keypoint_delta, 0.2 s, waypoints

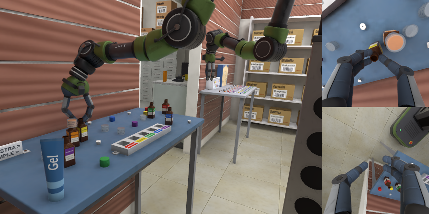R 290 92 1282, 0 100 -7, 4 -7 -100, 33, tips 0 -25 146, 12 24 146, -12 24 146. L -286 217 745, 7 100 4, -87 8 -49, 13, tips 0 16 145, 12 -15 147, -12 -14 147. Base. Camera 1091, 1 22 98, 100 -4 0

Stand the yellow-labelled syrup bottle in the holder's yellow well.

R500500500500501505500500496t500500500i500500500m500500500 L500500500506499504492500496t500492497i500507498m500507498 B500500500
